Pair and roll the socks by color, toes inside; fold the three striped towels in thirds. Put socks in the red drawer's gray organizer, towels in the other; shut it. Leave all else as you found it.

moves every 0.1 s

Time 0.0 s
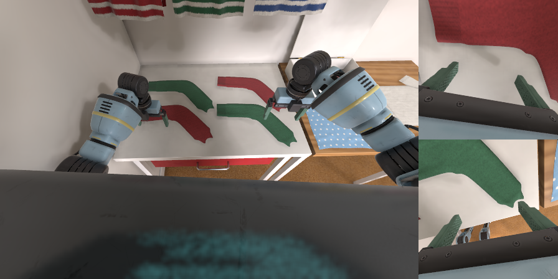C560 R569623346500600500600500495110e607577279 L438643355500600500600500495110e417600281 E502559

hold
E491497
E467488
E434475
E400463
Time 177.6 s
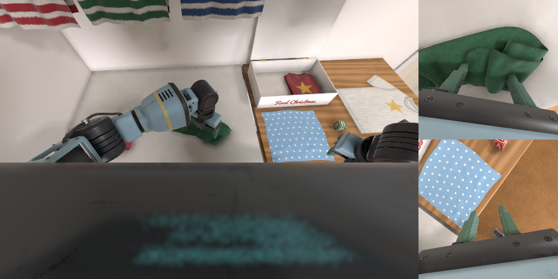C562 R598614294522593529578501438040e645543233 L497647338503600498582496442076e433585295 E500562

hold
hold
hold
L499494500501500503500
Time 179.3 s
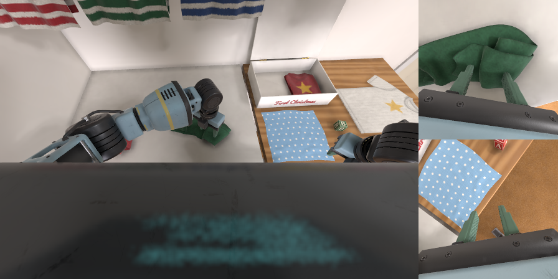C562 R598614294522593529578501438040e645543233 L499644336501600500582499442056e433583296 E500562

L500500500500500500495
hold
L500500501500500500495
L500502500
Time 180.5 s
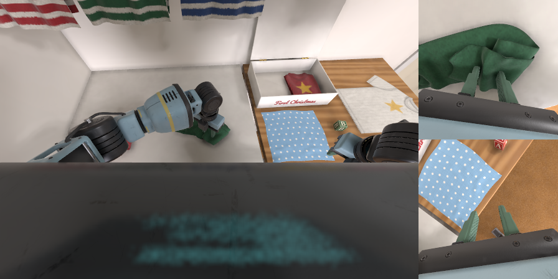C562 R598614294522593529578501438040e645543233 L499647336501600500582499442033e434584295 E500562

L500501500500500500495
hold
L500501501500500500495
hold
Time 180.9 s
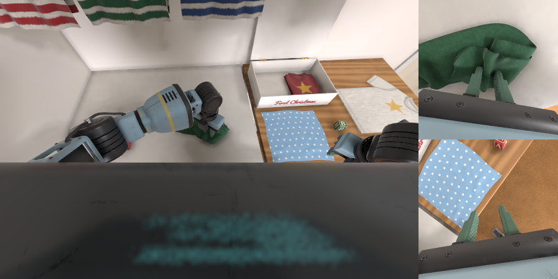C562 R598614294522593529578501438040e645543233 L499647336501600500582499442023e434584295 E500562

L500500500500500501495
hold
L500501500500500500495
hold
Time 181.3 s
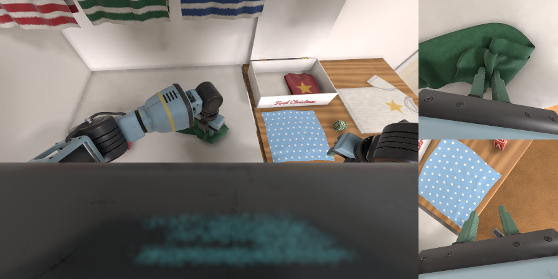C562 R598614294522593529578501438040e645543233 L499647336501600500582499442014e434584295 E500562

L499501501500500500496
hold
L500500500501500500497
L500500500
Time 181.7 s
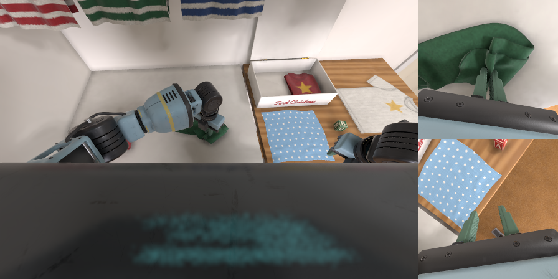C562 R598614294522593529578501438040e645543233 L499647336501600500582499442007e434584295 E500562

L500501500500500500497
hold
hold
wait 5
L502496499499500499500
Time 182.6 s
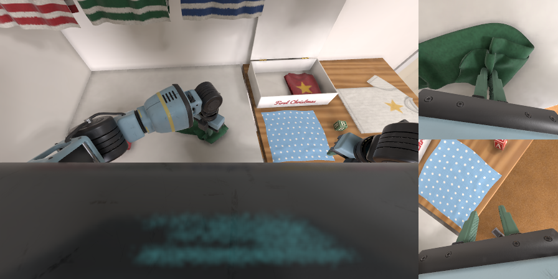C562 R598614294522593529578501438040e645543233 L499647336501600500582499442006e434584295 E500562

L504492497
L505489496498500498500
L506489496498500497500
L506489497498500497500
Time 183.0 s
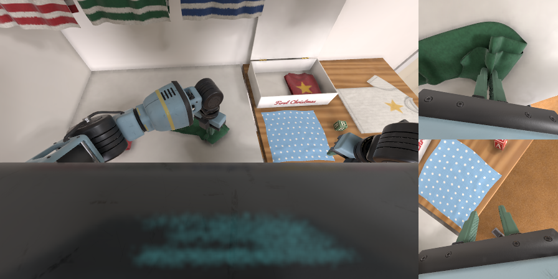C562 R598614294522593529578501438040e645543233 L501643334504600498582495442006e434584296 E500562

L506490496498500497500
L505491497495500493500
L504492497492500489500
L503493498491500486500
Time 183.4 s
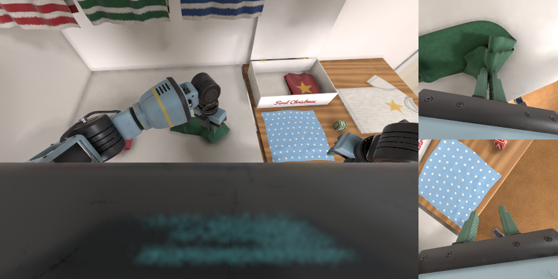C562 R598614295522593529578501438040e645543233 L503639333511599492581486443006e432584296 E500562

L504493497491500486500
L503493497490500486500
L504492497490500486500
L502495499491499486505
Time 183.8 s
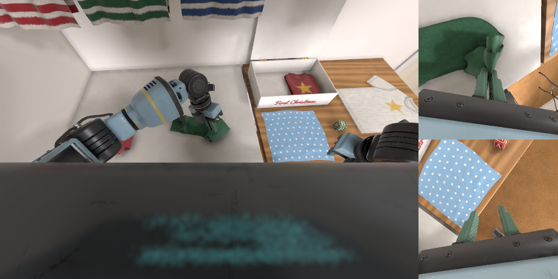C562 R598614294522593529578501438040e645543233 L505635332534591477575459447006e429586294 E500562

L500499500492499487500
L499500500492499487500
L500499500493499486500
L499500500493499486500
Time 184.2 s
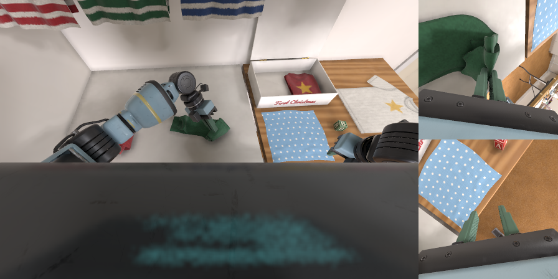C562 R598614294522593529578501438040e645543232 L505635332551579467565439454006e427589291 E500562

L499499501492499486500
L499499501492499486500
L499499500493499487500
L499500500495499492500
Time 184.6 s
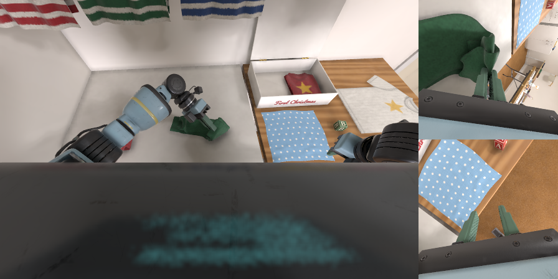C562 R598614294522593529578501438040e645543232 L504634332565565461553424462006e428592289 E500562

hold
hold
hold
L503499498497499496500
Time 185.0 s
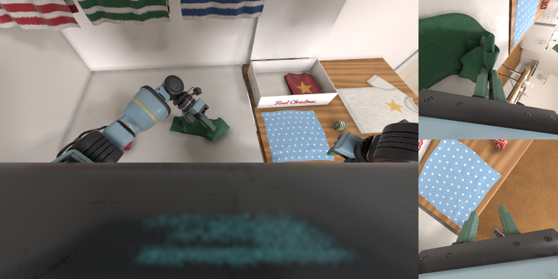C562 R598614294522593529578501438040e645543233 L504634332568560459549420465006e428592289 E500562

L505499496494498491500
L506499495492498488500
L506499495492498488500
L506498496492497488500
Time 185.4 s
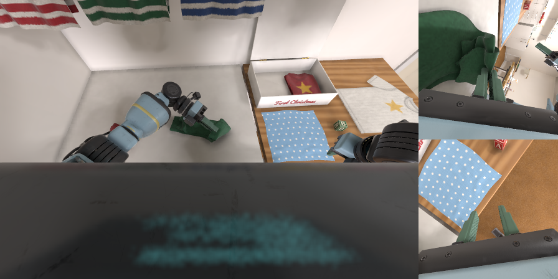C562 R598614294522593529578500438040e645543232 L507634330578543455536410476006e431595287 E500562

L506498496493497489500
L503499497496499493500
hold
hold
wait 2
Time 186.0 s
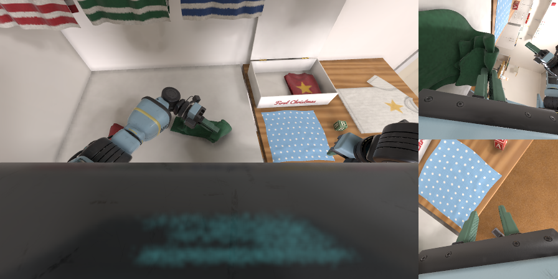C562 R598614294522593529578501438040e645543233 L508633330582534455529406482006e433596286 E500562

hold
L499503501
L497506502501500501500
L496507503501500502500
L496507503501500503500
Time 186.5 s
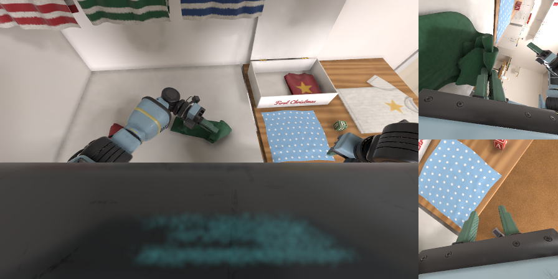C562 R598614294522593529578500438040e645543232 L507635330582536455530407481006e433595287 E500562

L495507503503499506500e493497502
L493508505505499509500e488498501
L492508506506499509500
L492508505506499510500
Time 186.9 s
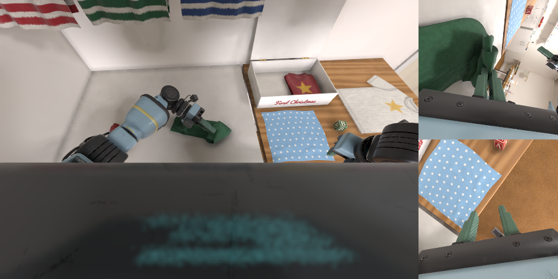C562 R598614294522593529578500438040e645543232 L504638332578547458540412475006e430594287 E500562

L492506506506499510500
L492507506506499510500
L492507505506499510500
L492506505506499510500
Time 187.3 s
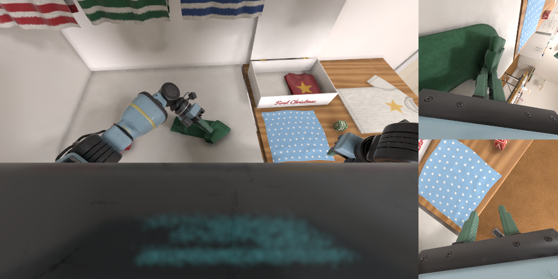C562 R598614294522593529578501438040e645543232 L502641334571560464551420469005e426594287 E500562

L496504503504499506500
hold
hold
hold
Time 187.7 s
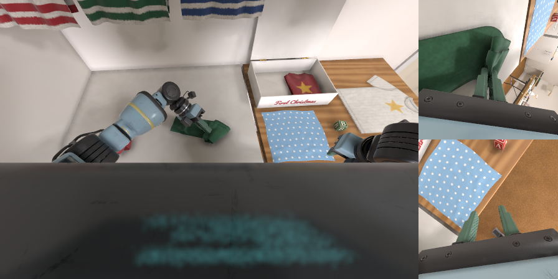C562 R598614294522593529578500438040e645543232 L500642335567566468557425466005e425593287 E500562

L499501500502500506500
L499501501505501512500
L500501501506501514500
L500501501506501514500
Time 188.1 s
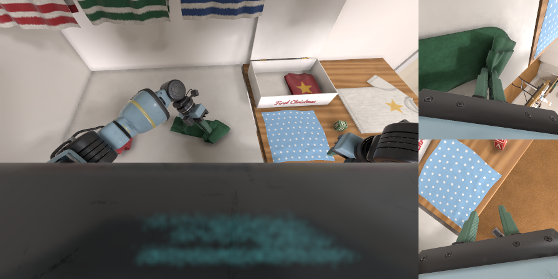C562 R598614294522593529578501438040e645543232 L500643335555579472568438461005e424592289 E500562

L499501501506501514500
L499500501507501514500
L499500501507501514505
L499500500506501513500
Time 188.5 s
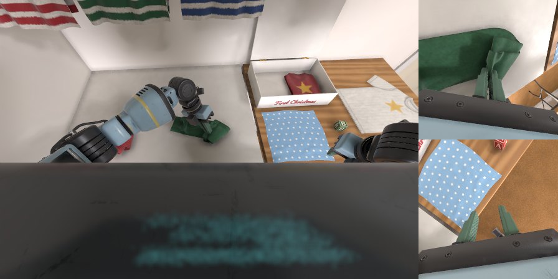C562 R598614294522593529578500438040e645543232 L499643336537591480578458455005e425589291 E500562

L500500501503501508500
hold
L499501500
hold
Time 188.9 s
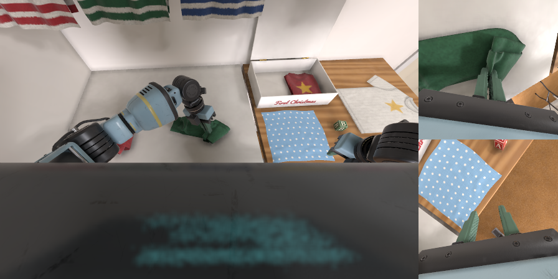C562 R598614294522593529578500438040e645543232 L499643336533593481580462454005e427588292 E500562

hold
hold
L497501502500500500540
L494501503500500500540
L493501504500500500540
